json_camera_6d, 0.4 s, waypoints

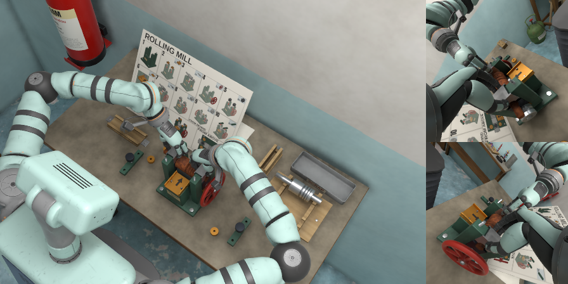R -31 80 1310, 1 51 86, -81 -51 31, 23, tips 13 21 104, 17 57 105, 3 57 105. L -115 27 1341, 1 51 86, -80 -51 31, 24, tips 13 -21 104, 18 -57 105, 3 -58 105. Base. Camera 1335, -1 -51 -86
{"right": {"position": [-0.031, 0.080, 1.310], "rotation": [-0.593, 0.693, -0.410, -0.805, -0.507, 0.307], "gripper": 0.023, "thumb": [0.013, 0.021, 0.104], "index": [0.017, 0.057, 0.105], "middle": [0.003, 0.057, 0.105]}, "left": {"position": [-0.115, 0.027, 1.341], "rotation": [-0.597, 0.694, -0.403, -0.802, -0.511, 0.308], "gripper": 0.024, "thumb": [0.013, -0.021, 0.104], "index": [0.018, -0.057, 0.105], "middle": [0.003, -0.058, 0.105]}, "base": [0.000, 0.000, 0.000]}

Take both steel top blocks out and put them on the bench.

{"right": {"position": [-0.026, 0.057, 1.261], "rotation": [-0.588, 0.697, -0.410, -0.809, -0.503, 0.304], "gripper": 0.009, "thumb": [0.014, 0.041, 0.097], "index": [0.017, 0.043, 0.100], "middle": [0.003, 0.049, 0.102]}, "left": {"position": [-0.126, 0.002, 1.293], "rotation": [-0.588, 0.701, -0.405, -0.809, -0.503, 0.304], "gripper": 0.009, "thumb": [0.015, -0.041, 0.098], "index": [0.017, -0.042, 0.101], "middle": [0.003, -0.049, 0.102]}, "base": [0.000, 0.000, 0.000]}
